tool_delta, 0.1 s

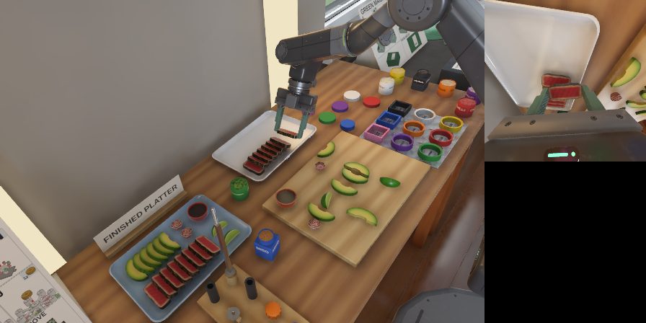R 63 631 821, -29 90 -33, 85 9 -51, 64. Base. Camera 693, -8 67 74, 99 12 0

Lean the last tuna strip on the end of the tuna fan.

R515487501501497520498 B500500500
